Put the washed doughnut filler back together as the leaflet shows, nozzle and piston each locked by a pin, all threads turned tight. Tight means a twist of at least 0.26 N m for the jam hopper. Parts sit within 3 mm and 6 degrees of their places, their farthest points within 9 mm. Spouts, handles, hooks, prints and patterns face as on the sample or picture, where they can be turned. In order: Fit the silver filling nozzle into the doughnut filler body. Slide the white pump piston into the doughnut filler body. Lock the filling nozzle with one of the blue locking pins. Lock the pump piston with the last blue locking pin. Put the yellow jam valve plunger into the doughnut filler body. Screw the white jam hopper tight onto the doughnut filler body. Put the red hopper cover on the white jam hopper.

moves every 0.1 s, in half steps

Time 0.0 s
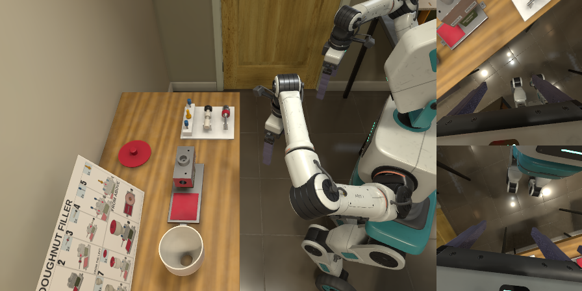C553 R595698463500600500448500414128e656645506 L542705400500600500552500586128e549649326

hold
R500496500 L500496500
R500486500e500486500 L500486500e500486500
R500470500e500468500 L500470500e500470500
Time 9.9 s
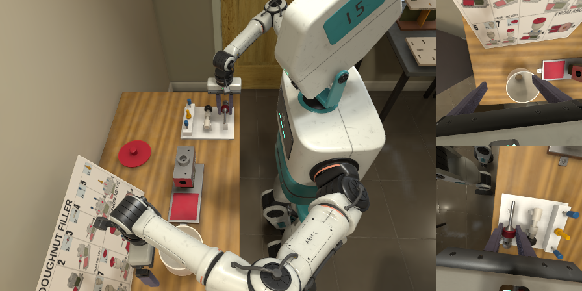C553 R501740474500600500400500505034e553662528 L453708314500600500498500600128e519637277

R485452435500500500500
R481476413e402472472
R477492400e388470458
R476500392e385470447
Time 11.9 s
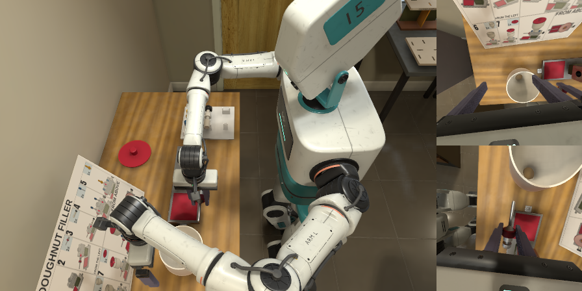C553 R476736367501600500400501505034e489654441 L453708314500600500498500600128e519637277

R418500498
R421500514499500501500
R445500522
R473500524
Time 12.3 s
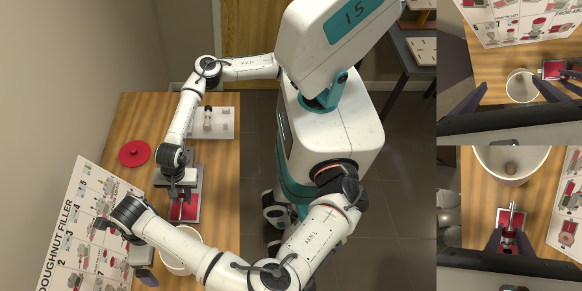C553 R463736370501600499400501505034e489657439 L453708314500600500498500600128e519637277

R489500518
hold
hold
hold
R501502507
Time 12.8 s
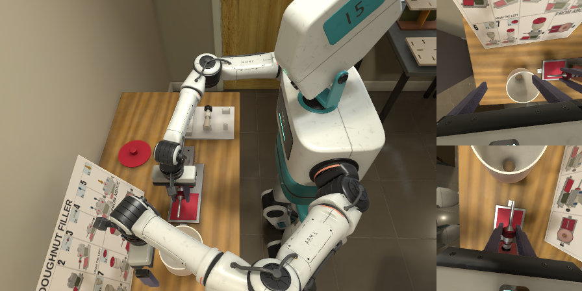C553 R462736371500600499400500505034e488656441 L453708314500600500498500600128e519637277

R502504514
R502502517500498500500
R502500514
R502500514501500499500
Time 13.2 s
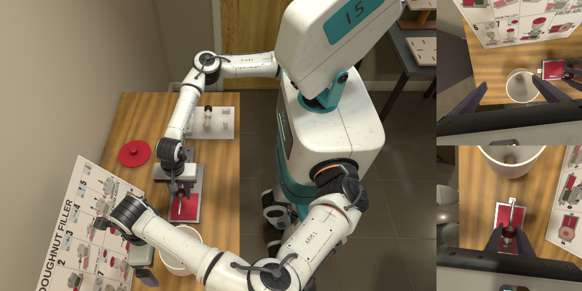C553 R462737374500600499400500504034e488656444 L453708314500600500498500600128e519637277

R500500518
R500500521
R500502521
R500502518
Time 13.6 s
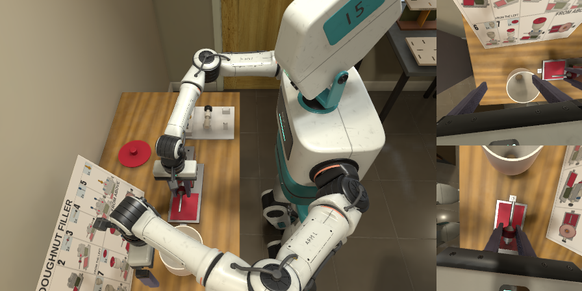C553 R462737376500600499400500504034e488656447 L453708314500600500498500600128e519637277

hold
hold
hold
R501502513503500500500
R500502518
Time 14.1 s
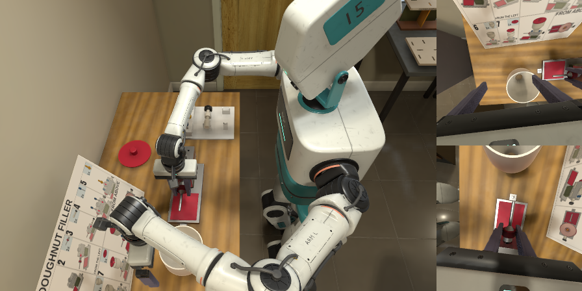C553 R462737377500600499400500504034e488656448 L453708314500600500498500600128e519637277

R500502521503502500500
R500502524
R500502524
R500502521
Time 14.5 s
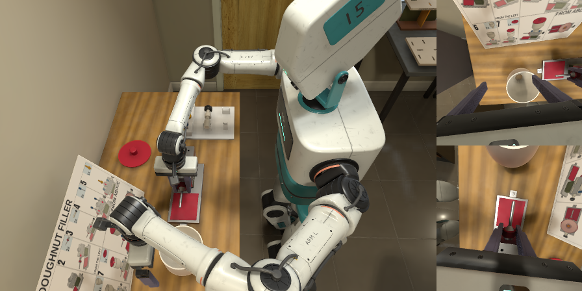C553 R463737381500600499400500504034e488656451 L453708314500600500498500600128e519637277

R500502521
R500502521
hold
R501502516
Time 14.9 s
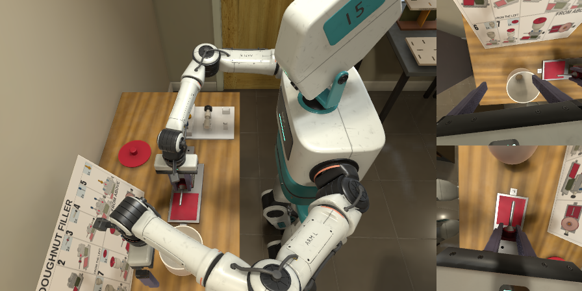C553 R463737382500600499400500504034e488655452 L453708314500600500498500600128e519637277

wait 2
R501502507
R501500501501500499514
R500500500
hold
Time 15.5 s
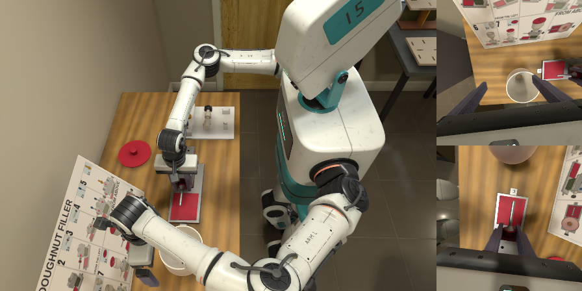C553 R463737382500600499400500504034e488656452 L453708314500600500498500600128e519637277

hold
hold
hold
hold
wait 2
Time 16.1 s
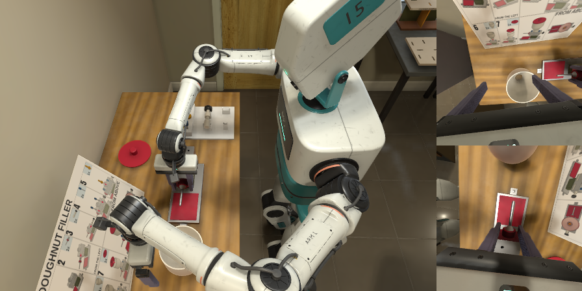C553 R463737382500600500400500504048e488656452 L453708314500600500498500600128e519637277

R500478500
R500452500
R500426500
R503414503
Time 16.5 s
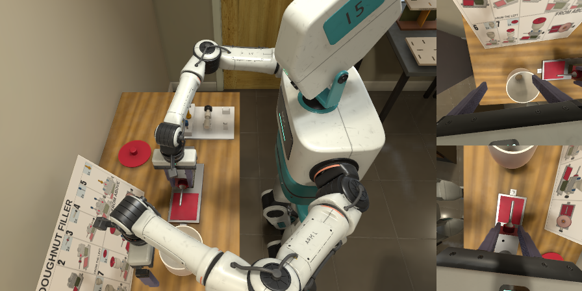C553 R463727382500600500400500504048e488651452 L453708314500600500498500600128e519637277

R503424519
R506446537e509464535
R511472563
R515492586
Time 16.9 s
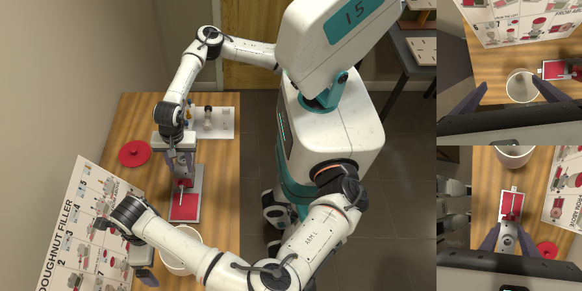C553 R464715390500600500400500504048e490643461 L453708314500600500498500600128e519637277

R517502597
R518506602
R518510602503500500500
R518514602503500500509
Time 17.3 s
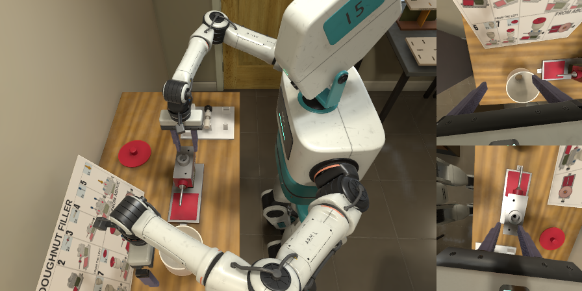C553 R467716409500600499400500504048e496644482 L453708314500600500498500600128e519637277

R520518600
R520520600e548512581
R518524599e554514578
R519528596e557518573
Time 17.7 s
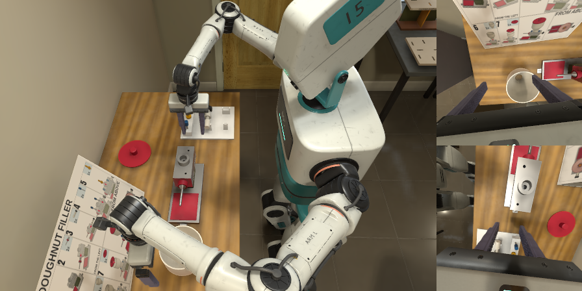C553 R472720434499600500400499504057e507647501 L453708314500600500498500600128e519637277

R519532596
R519532596
R520532597
R520532597
